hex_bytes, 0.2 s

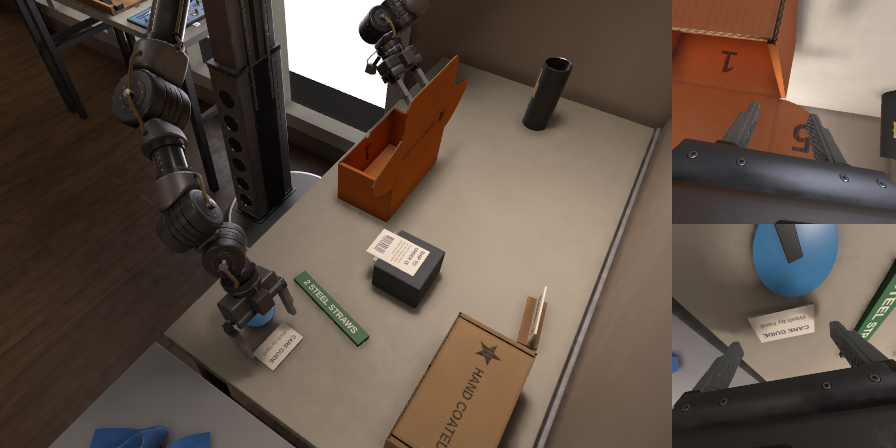R -118 834 438, 30 93 -23, 61 0 79, 110. L 222 712 1037, 55 62 -57, 72 0 69, 60. Base. Camera 884, 1 76 65, 100 -1 0

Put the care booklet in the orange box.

8187FC92F800800800000800800800800800800746800800800
